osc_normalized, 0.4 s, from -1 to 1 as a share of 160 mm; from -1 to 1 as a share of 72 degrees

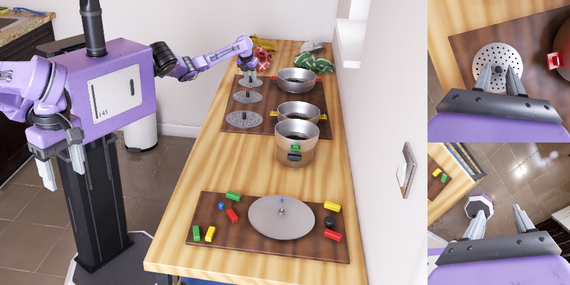R 483 -399 358, 0 0 -100, 8 -100 0, 60. L 13 886 43, -6 40 -92, 99 14 -1, 34. Base. Camera 1181 -736 871, -56 64 -52, 75 66 0

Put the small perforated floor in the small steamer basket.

[0.000, 0.000, 0.000, 0.000, 0.000, 0.000, -0.28, -0.004, 0.009, -0.035, 0.000, 0.000, 0.000, 0.28, 0.000, 0.000, 0.000]
